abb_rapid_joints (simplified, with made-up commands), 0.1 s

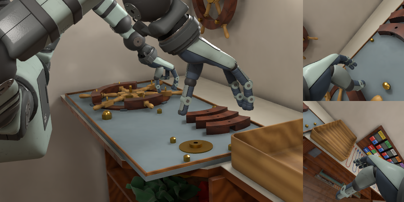R joints 170 65 45 95 83 -19 -68, 441 -411 240, 0 1 -100, 100 7 0, 81, tips 13 -10 103, 18 89 104, 3 90 105, -11 90 102. L joints 154 -8 -31 122 -18 1 8, 487 342 85, 2 1 -100, -93 -36 -2, 43, tips 12 -11 104, 20 -67 106, 6 -67 105, -8 -34 55. Torso joints 628. Base. Camera 267 -1052 438, 11 96 -27, 99 -14 -7
T_ROB_R: MoveAbsJ [170.5,65.1,45.3,95.5,83.2,-18.7,-68.2], v10, fine, tool0;
T_ROB_R: g_MoveTo 80.6;
T_ROB_R: Set_thumb [12.5,-10.4,103.3];
T_ROB_R: Set_index [17.7,89.0,104.3];
T_ROB_R: Set_middle [3.3,89.6,105.3];
T_ROB_R: Set_ring [-10.6,89.9,102.2];
T_ROB_L: MoveAbsJ [153.8,-8.2,-30.8,121.6,-17.7,1.5,8.4], v10, fine, tool0;
T_ROB_L: g_MoveTo 43.0;
T_ROB_L: Set_thumb [12.4,-11.5,104.2];
T_ROB_L: Set_index [20.1,-66.8,105.5];
T_ROB_L: Set_middle [5.6,-67.3,105.4];
T_ROB_L: Set_ring [-8.1,-33.7,55.2];
Set_torso [627.8];
Set_base [0.0,0.0,0.0];

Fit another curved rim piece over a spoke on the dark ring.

T_ROB_L: MoveAbsJ [152.2,-7.0,-26.7,116.8,-23.6,0.0,-1.5], v300, fine, tool0;
T_ROB_L: g_MoveTo 42.8;
T_ROB_L: Set_thumb [12.2,-11.6,104.2];
T_ROB_L: Set_index [20.1,-67.0,105.2];
T_ROB_L: Set_middle [5.5,-67.2,105.1];
T_ROB_L: Set_ring [-8.1,-33.7,55.3];
Set_base [0.0,-0.1,0.0];
